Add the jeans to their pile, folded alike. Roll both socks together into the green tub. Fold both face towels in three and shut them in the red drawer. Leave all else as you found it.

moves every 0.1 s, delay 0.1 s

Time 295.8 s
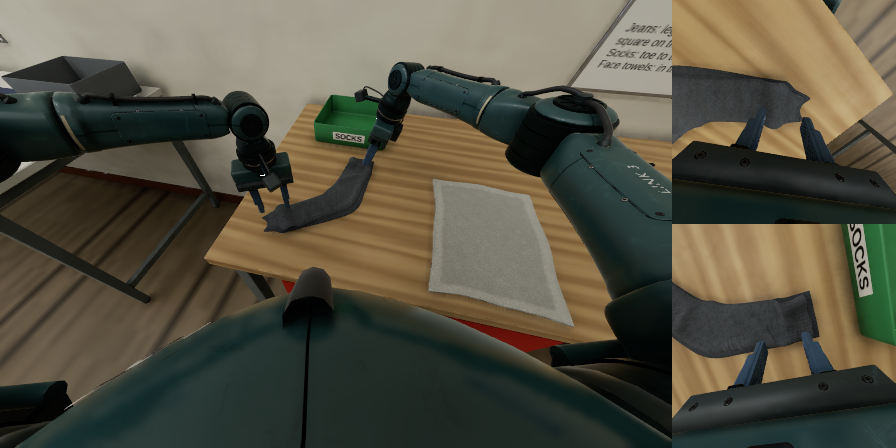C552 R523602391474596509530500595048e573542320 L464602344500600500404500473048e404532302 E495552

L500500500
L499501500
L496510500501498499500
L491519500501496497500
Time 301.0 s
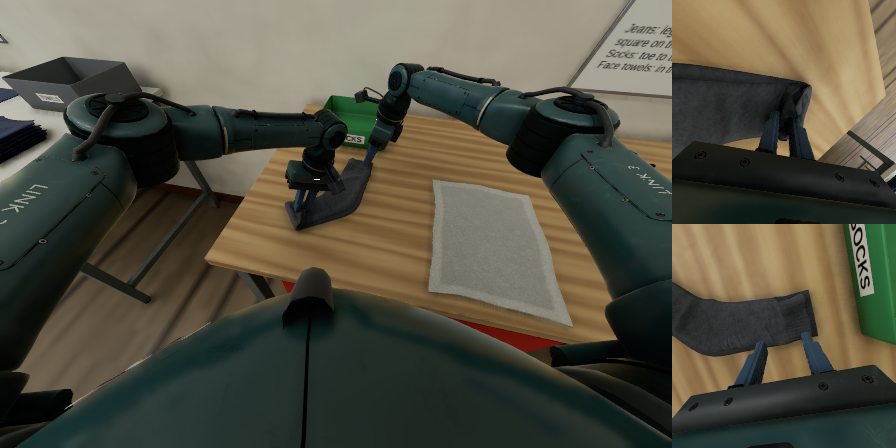C552 R523603391474596508530500595048e573542320 L478612351468594488412465467019e441539312 E495552

L508499503506500485513e474496497
L510500504505500486500
L512501505504500488509
L513501504504500489500
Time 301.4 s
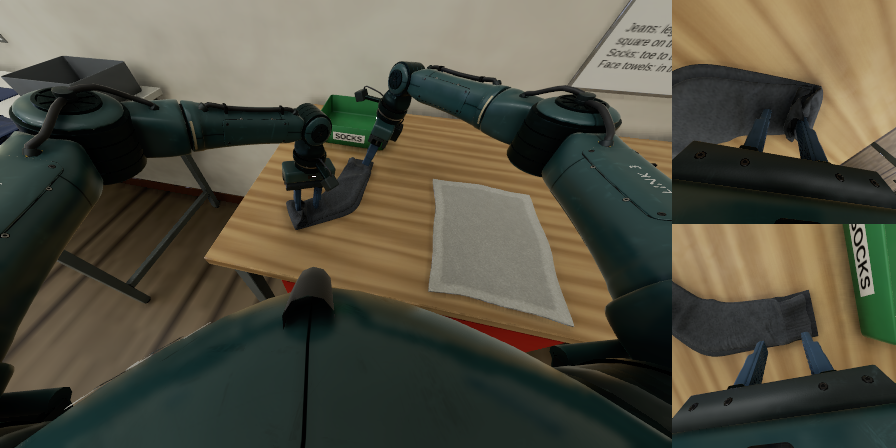C552 R523602391474596508530500595048e573542320 L482611353488599496407488465040e431537312 E495552

L513501504504500489500
L513501505504500490500
L511498505503500491500
L505486502503500491500
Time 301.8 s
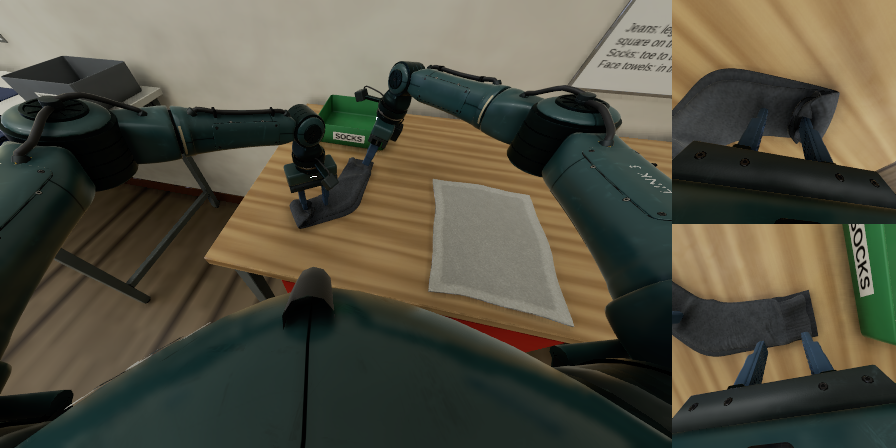C552 R523602391474596508530500595048e573542320 L488611355505600502406505465045e426539311 E495552

L497475499503500491500
L488478495503500493500
L482489493502500495500e472492490
L478494492501500495500
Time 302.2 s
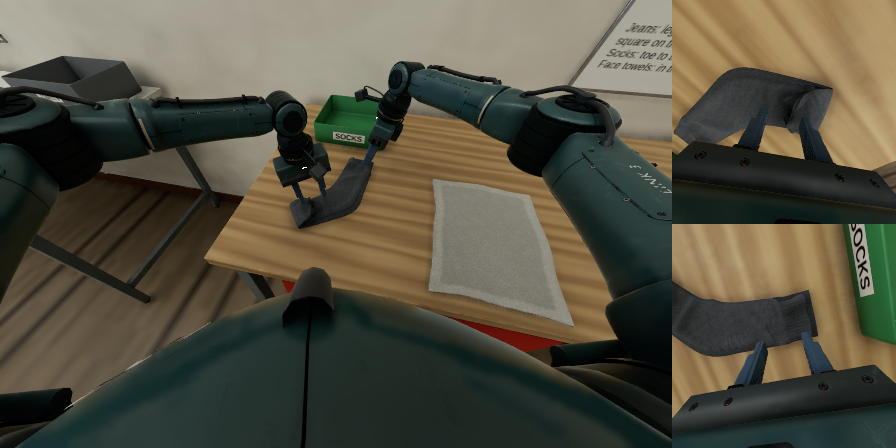C552 R523602391474596508530500595048e573542320 L484603353516599506408517466045e415536307 E495552

L479495492501500496500
L487497495
L496499499
L500500500500500500500
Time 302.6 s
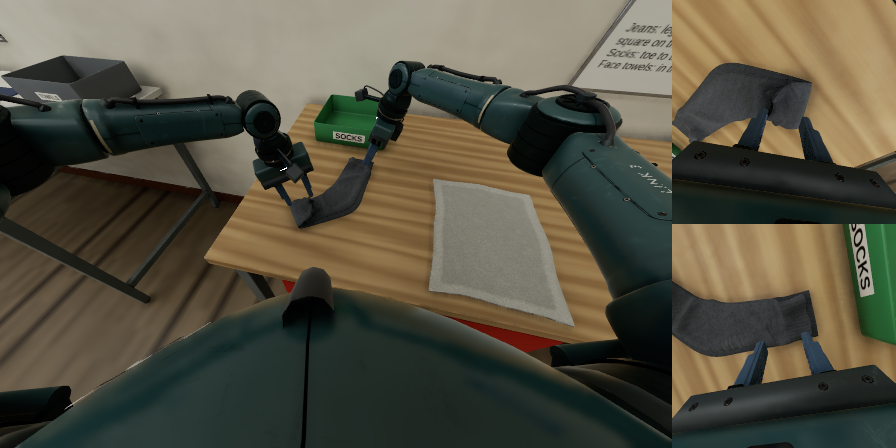C552 R523602391474596508530500595048e573542320 L478602351519598507408521466045e408536304 E495552

L500500500
hold
hold
hold
L495516497499500503503
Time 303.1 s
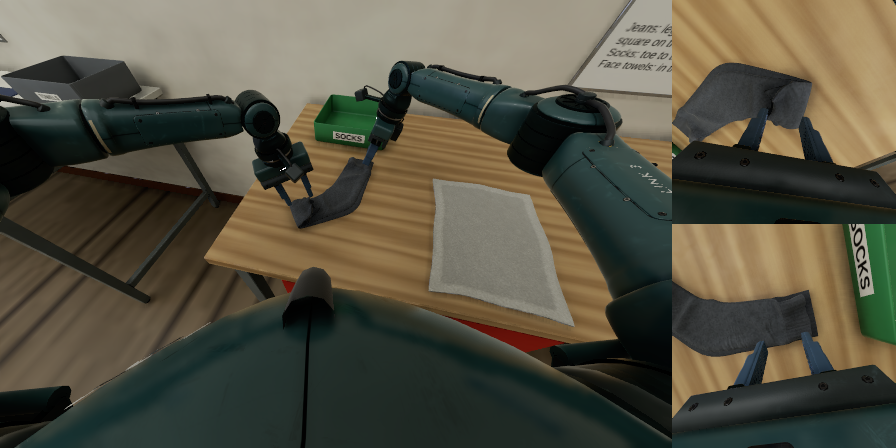C552 R523602391474596508530500595048e573542320 L478602351519598507408521466045e407536304 E495552

L491530494497500506500
L493529495498500505500
L497517498
L499512499
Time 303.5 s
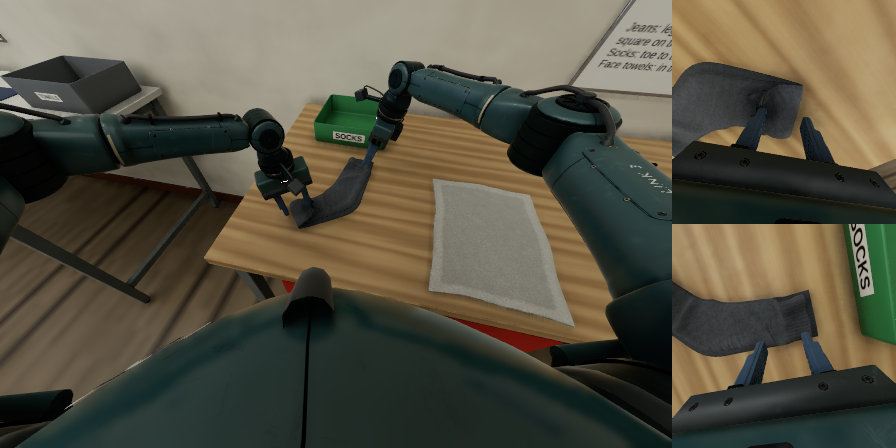C552 R523602391474596508530500595048e573542320 L475610350514599505407515465048e409539304 E495552

L500511500500500500496
L502507501500500499500
L504503501501500498496
L505503502501500497496
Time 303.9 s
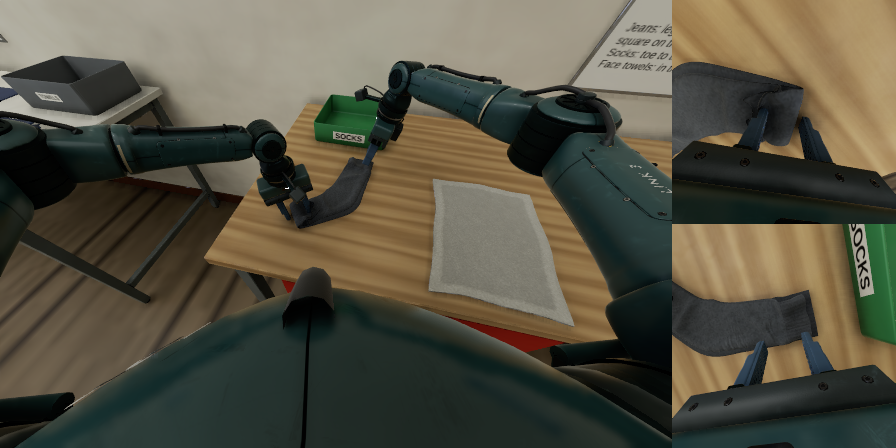C552 R523602391474596508530500595048e573542320 L476614350514599506407515466044e409541305 E495552

L506503502501500496496
L507503502502500494496
L507503502503500491496e491503495
L508504502504501489500e490507494
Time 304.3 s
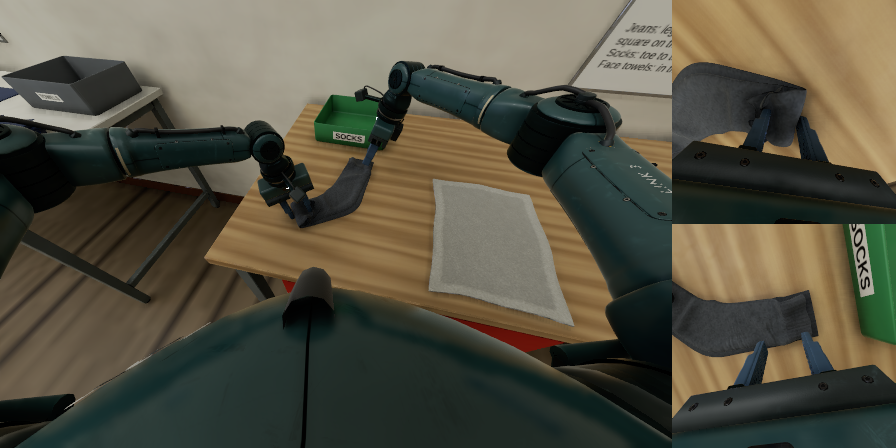C552 R523602391474596508530500595048e573542320 L477614351519598508408521466038e408542304 E495552

L508504503504500489496e489509493
L508505503503500492500
L506506502501500496496
hold
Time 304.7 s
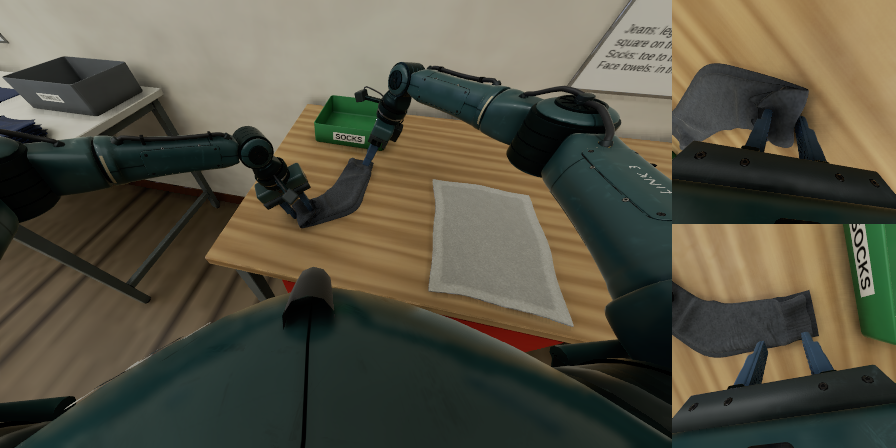C552 R523602391474596509530500595048e573543321 L478614351530595512411532467034e403544302 E495552

L504506502501500498496
hold
L504505501501501498496
hold
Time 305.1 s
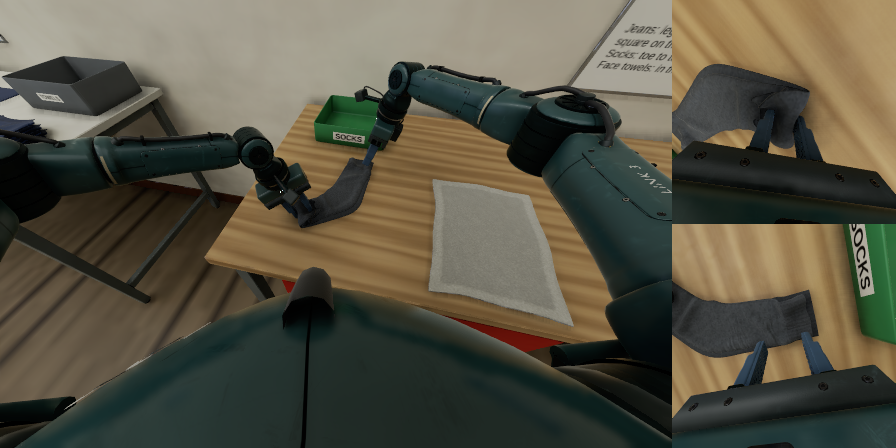C552 R523602391474596509530500595048e573542321 L479614351531594512412533467028e404544302 E495552

L503505501500500498496
hold
L502505501500500499496
hold
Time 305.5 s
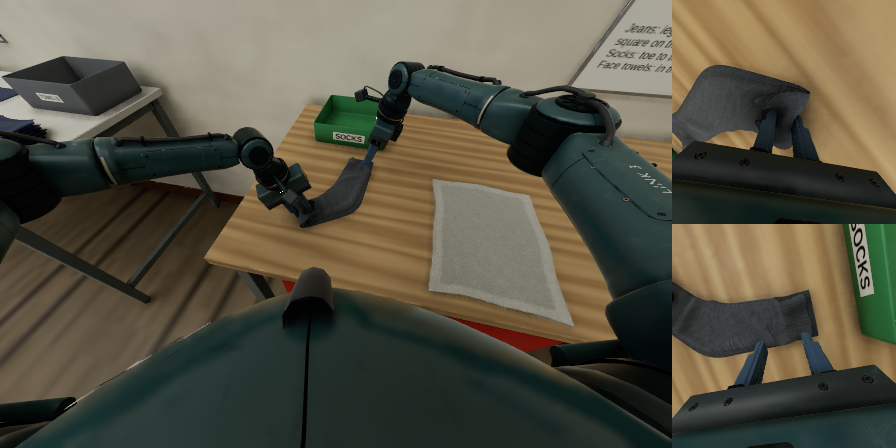C552 R523602391474596509530500595048e573542320 L479614351532594512412534467022e403544302 E495552

L502504501500500499496
hold
L501504501500500500496
hold
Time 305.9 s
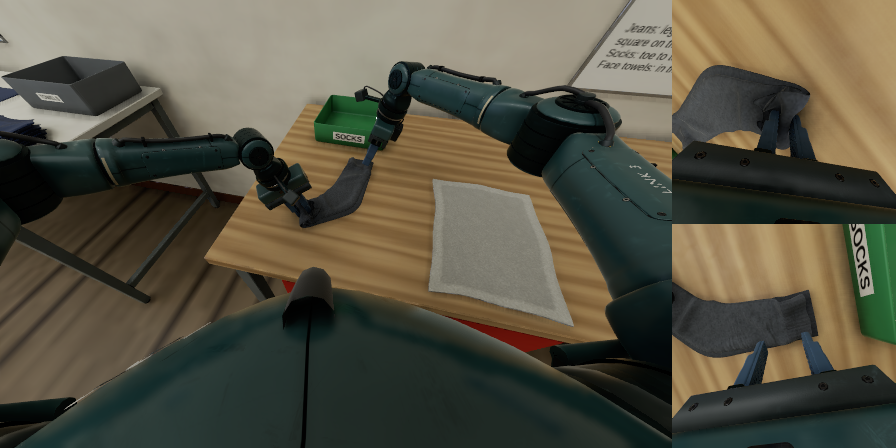C552 R523602391474596508530500595048e573542320 L479614351532594512412534467016e403545302 E495552

L500503500500500500496
hold
L499503500500500500497
hold
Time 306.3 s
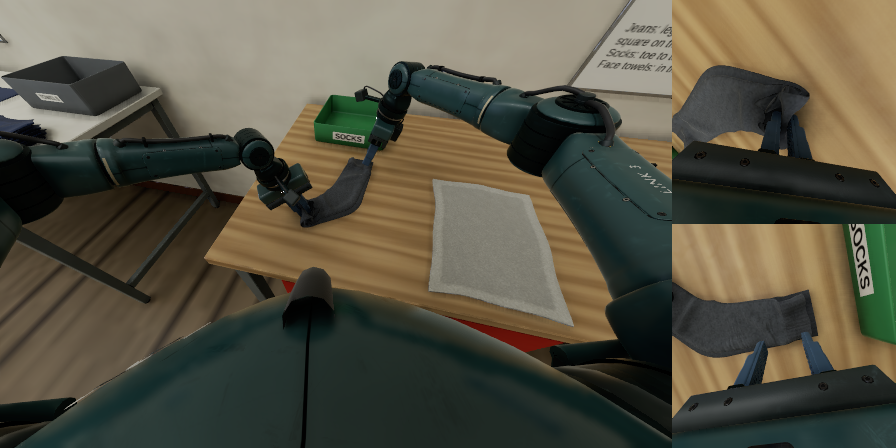C552 R523602391474596508530500595048e573542320 L480614351532594512412535468009e403545301 E495552

L500498499498500505500
L500489500495500511500
L502486501494500514497
L503488501495500514500
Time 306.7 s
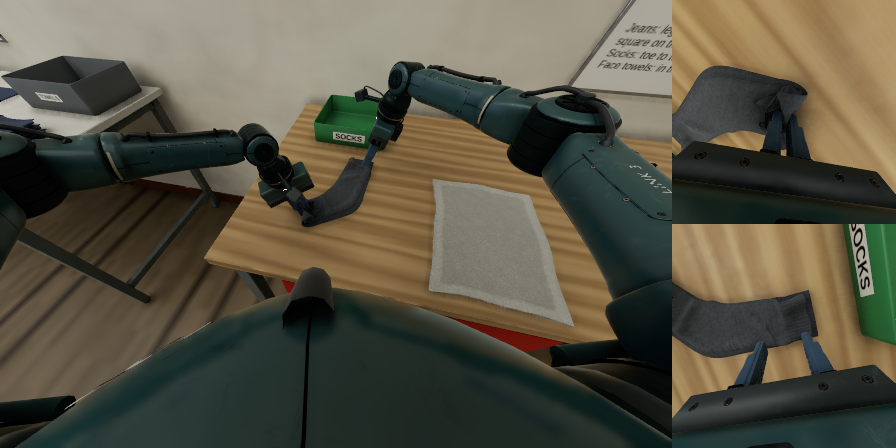C552 R523602391474596508530500595048e573542320 L480612351526596509410527467008e407542303 E495552

L504492501496500513500
L504493502496500513500
L505495502495500514500
L506497502495500515500
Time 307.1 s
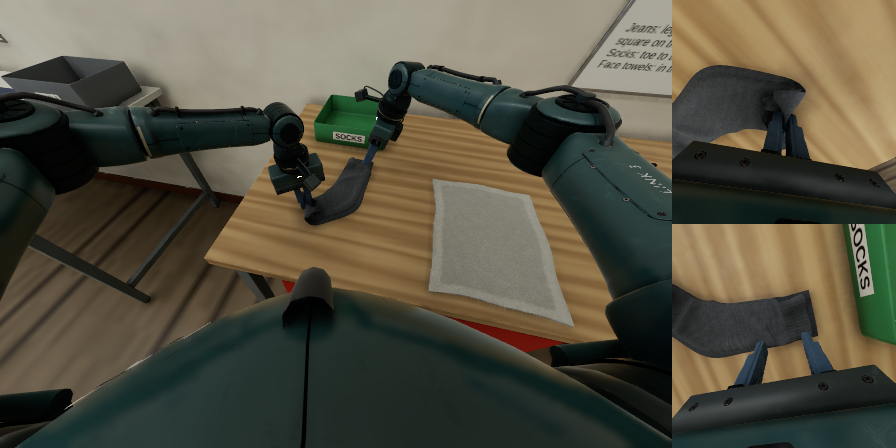C552 R523602391474596508530500595048e573542320 L482608352506600503406507466007e418538308 E495552

L507498503495500515500
L507498503494500515500
L507500503494500515500
L507503502494500516500
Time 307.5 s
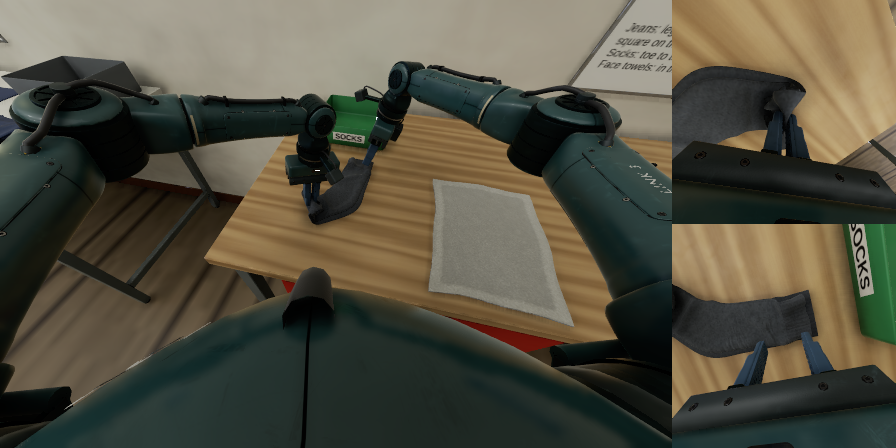C552 R523602391474596508530500595048e573542320 L485607353482598493408481466007e439537312 E495552

L507505502495500516500
L507505503495500515500
L505503502497500511500
L502501501499500505500
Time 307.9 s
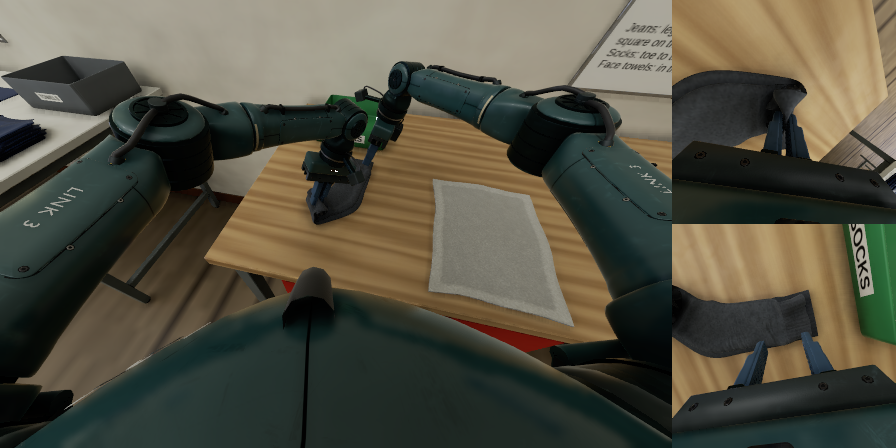C552 R523602391474596508530500595048e573542320 L487608354463592486414460468007e455540312 E495552

hold
hold
R510497489500499499500 L503503501
R521493478499498497500 L506505502500500499508
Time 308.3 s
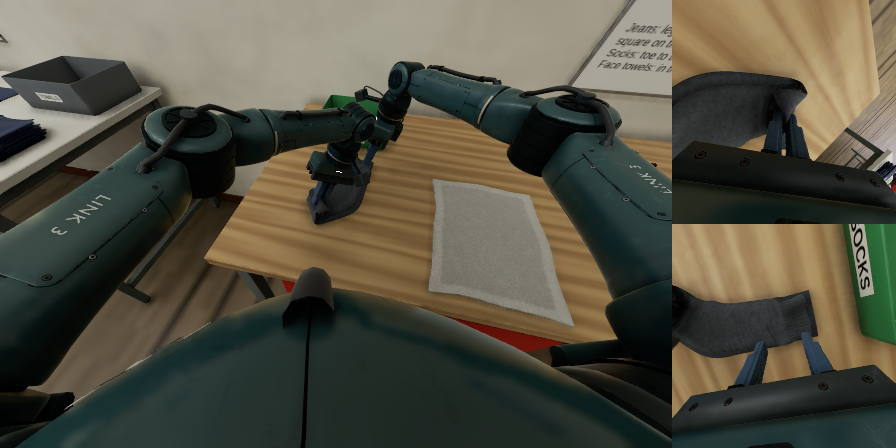C552 R523602391474596508530500595048e576542320 L488609354459590485416456469007e460542311 E495552

R529489471499498496500 L508504502502500494500e495497501
R531488467499498496500 L508502503505500488519e478490505
R532489465499497496500 L506500503506500485500
R533489466498497496500 L508500503505500484513
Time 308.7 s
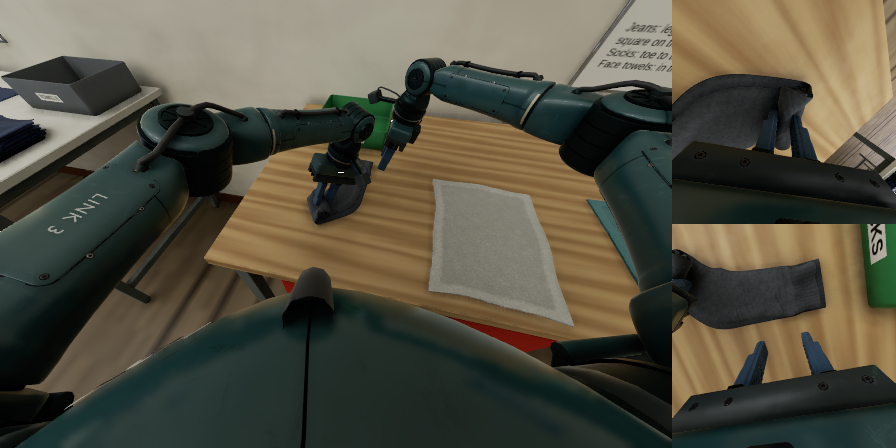C552 R534598380478597507528499596048e590539315 L490610355467593488412465467024e456541311 E495552

R530490469498498496500 L508500503504500487500
R526490472499498496500e526490482 L508501503504500489506
R524491474499497496500e523491482 L508501503504500491500
R525491474498498497500e522492481 L508501503503500491505
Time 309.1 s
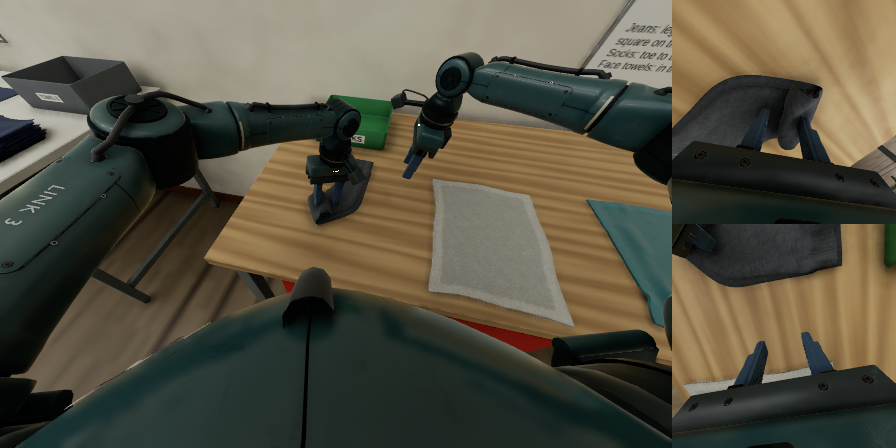C552 R546594367484599505524499597048e604535306 L494610356486599495407485466043e446539312 E495552

R525492474498498497500e522497480 L508501503503500491500
R524491475499498497500e520496480 L508500502503500491500
R521492477499498497500 L506500502502500493500
R520494479499498497500 L504501501502500495500
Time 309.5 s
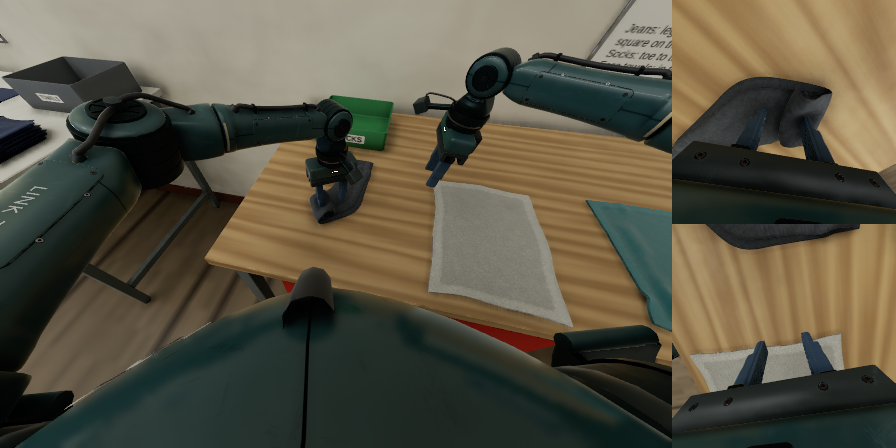C552 R557590356488599504521499598048e614533297 L497611358499600500406499465048e440540312 E495552

R519493480499498497500 L503500502502500495500
R519493480499499497500 L503499501502500495500
R519493480499499497500 L501493500501500496500
R519494480499498498500 L498487499501500496500
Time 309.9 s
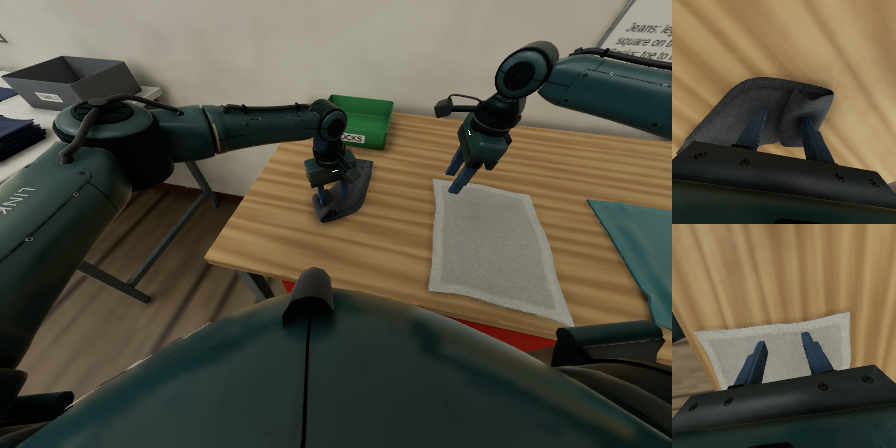C552 R565586347493600502518499598048e620532289 L499610358506600503406507465048e437540312 E495552

R519493480499498498500 L497483499502500495500
R519493479499498497500 L494482498502500495500e482488497
R524491474499498496500 L485484495502500494500
R528490471499498496500 L477486492502500493500
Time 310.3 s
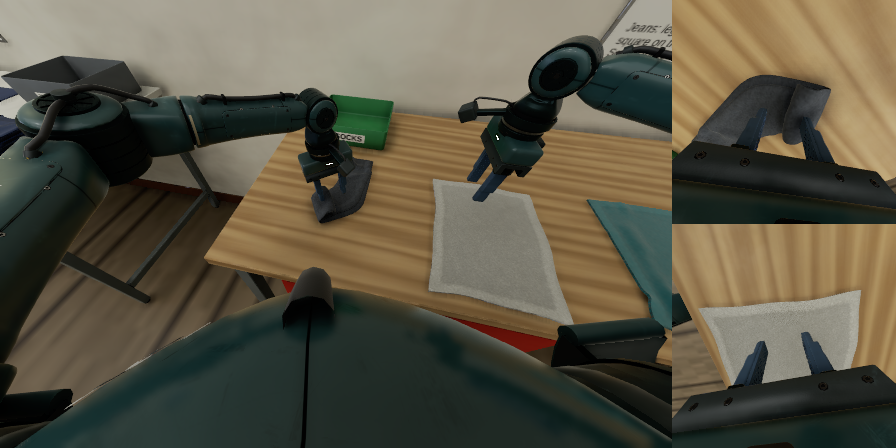C552 R575583337497600501515499599048e627533277 L497602357514599505407515466048e427535311 E495552

R519493480 L482491493502500495500
R506498493499499499500 L493497497501500498500
hold
hold
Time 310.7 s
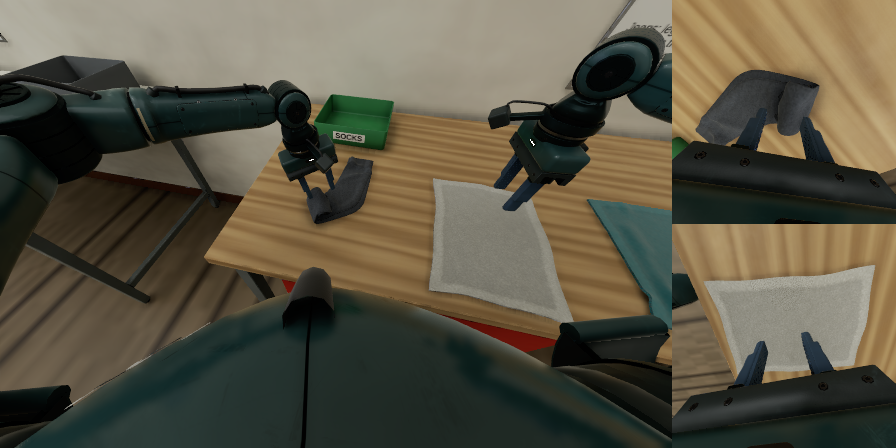C552 R582580330500600501513499599048e630534272 L491599355520598508408521466048e419535309 E495552

R500500500
hold
hold
L490515495499500501505
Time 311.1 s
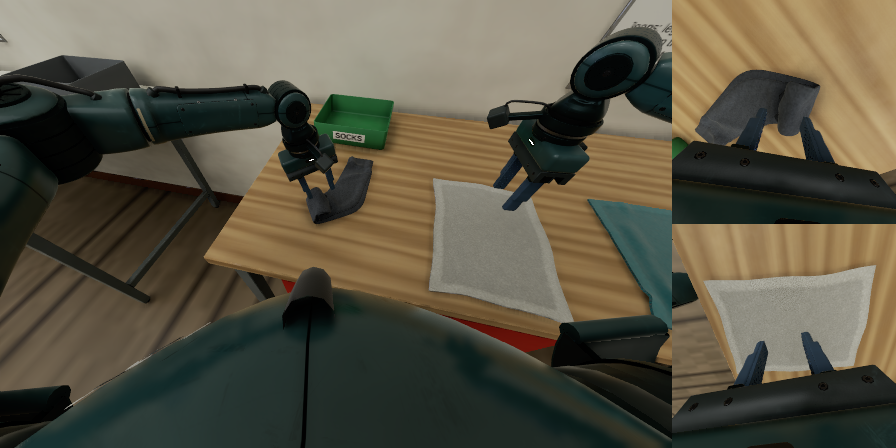C552 R581580330500600500513500599048e630533272 L491599355520598508408521466048e419535309 E495552

L482528491499500502500
L485528493
L495519497
L499516499
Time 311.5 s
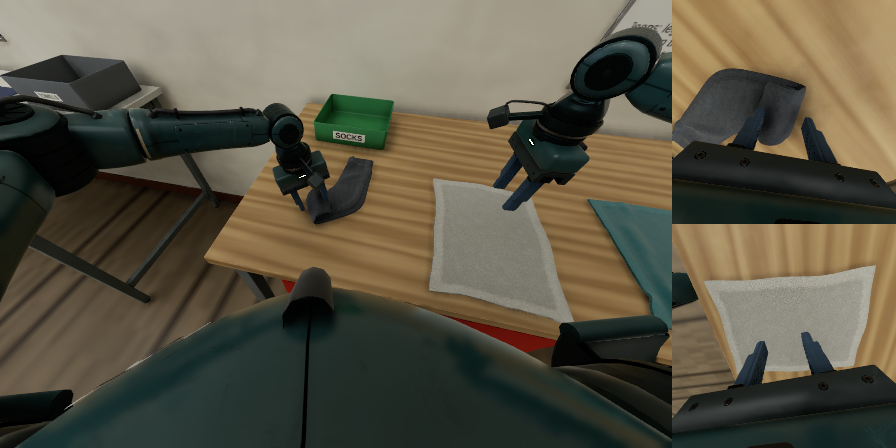C552 R581580330500600500513500599048e630533272 L486609353518598507408519466053e416539308 E495552

L500515500500500500489
L502510501501500498500e502503501
L505503502501500496483
L506501502502500496500
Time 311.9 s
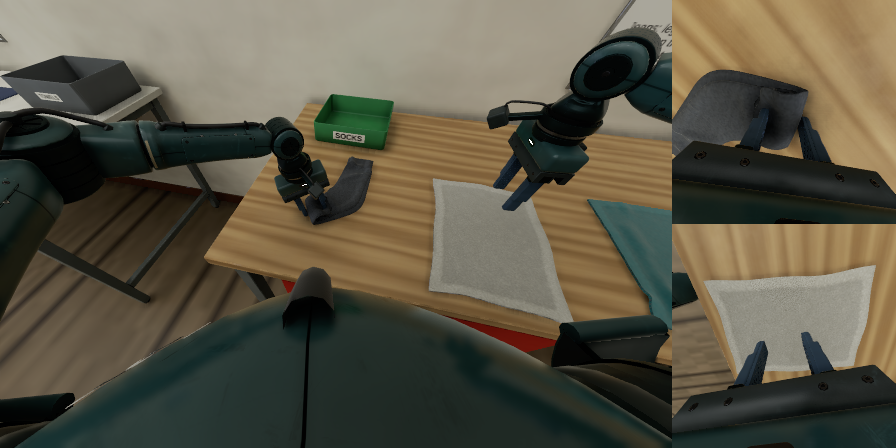C552 R581580330500600500513500599048e630534272 L487614353520598508408521466038e416542308 E495552

L505501502502500496490
L505501502502500494490
L505501502502500492490
L506501502503500491490
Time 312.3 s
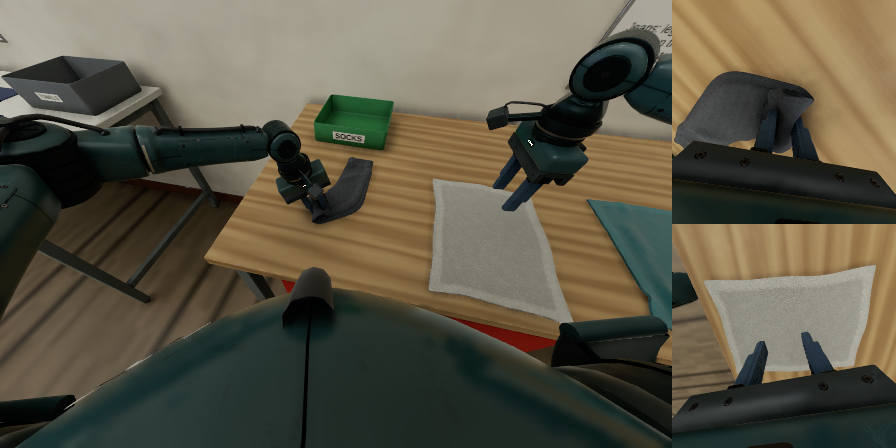C552 R581581330500600500513500599048e629534272 L489614354527596510410529467018e414543307 E495552

L506501501503500491492
R500500500 L504501501502500495494
L501502500501500498495
L501502500500500500495
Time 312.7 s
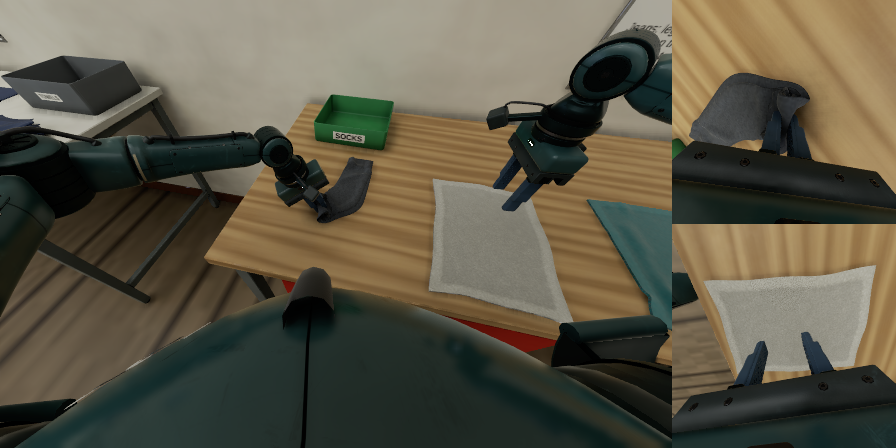C552 R581581330500600500513500599048e630534272 L491614355536592514414539468009e411546305 E495552

hold
hold
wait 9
L498498497499500502500
L495495493498500503500
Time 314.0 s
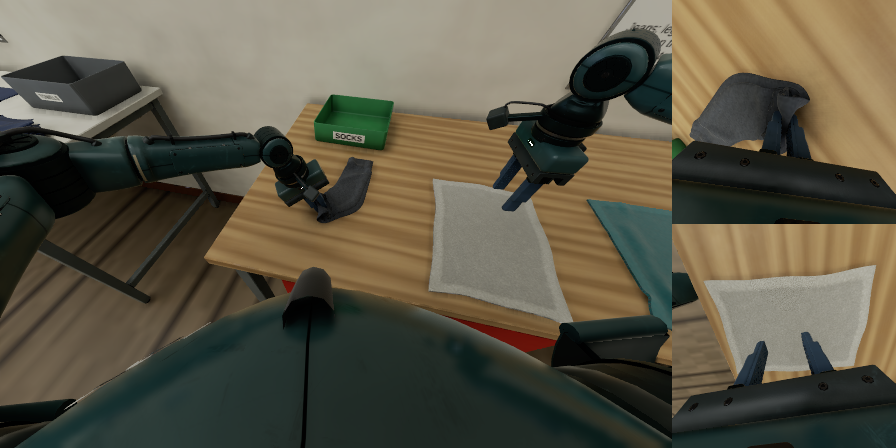C552 R581581330500600500513500599048e630534272 L490614355536592514414539468009e411545305 E495552

L489496484498500503500
L482497477499500502500
L478498473500500502500
L478499472e475492485
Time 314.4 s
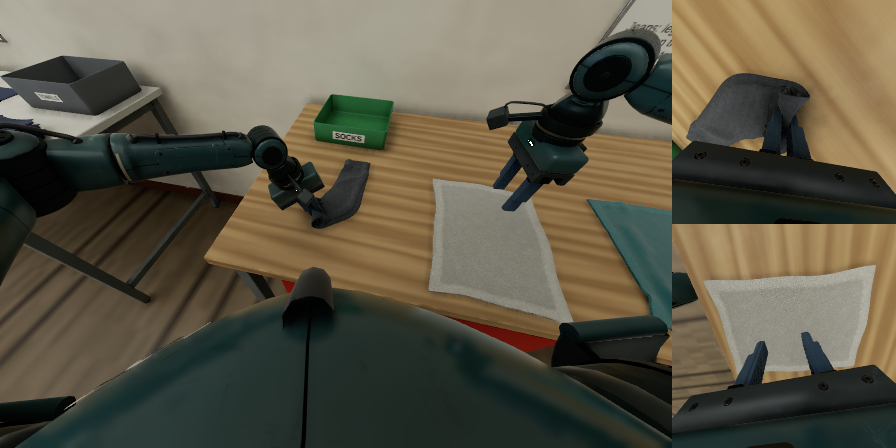C552 R581581330500600500513500599048e629534272 L486612348533594512412535467009e406544303 E495552

L479500472499500502500
L479499473
L479500473499500502500
L480499474498500502500
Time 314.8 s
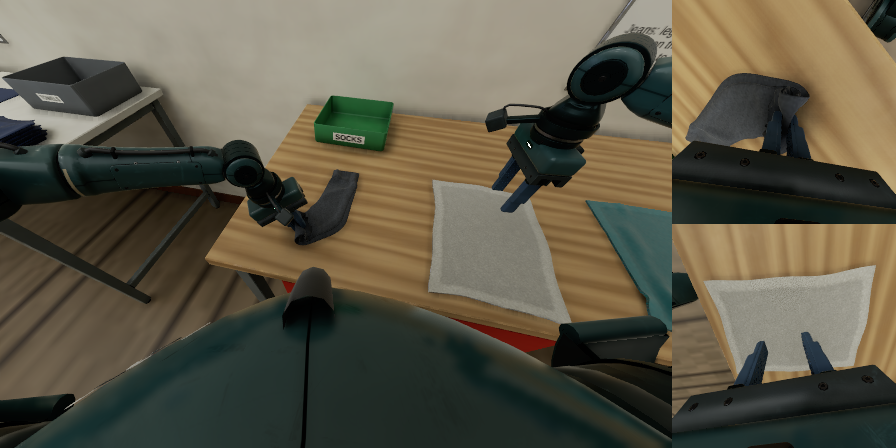C552 R581582330500600500513500599048e630534272 L477613337531594512411533467009e396542296 E495552

L484497479497500506500
L489494485496498509500
L497492493495496512500
L503492499494494513500
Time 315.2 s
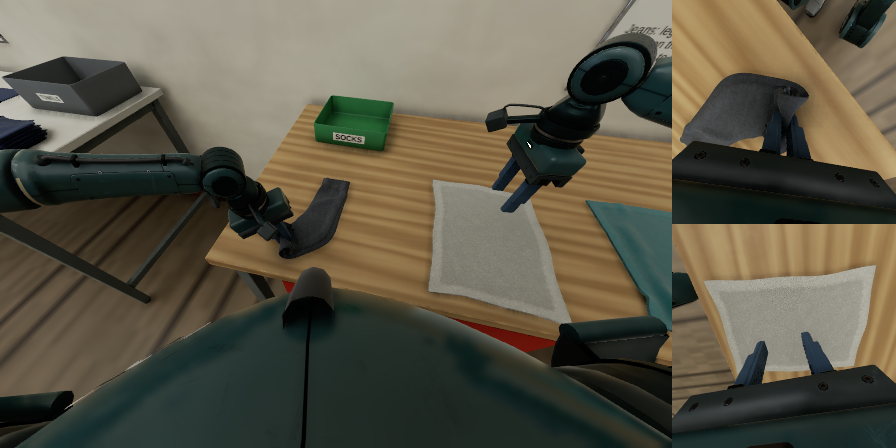C552 R581581330500600500513500599048e630534272 L470611327521597508409522464009e393538294 E495552

L506492502494493513500
L506492503494493513500
L506494503494493512500e528488517
L506497504494492510500
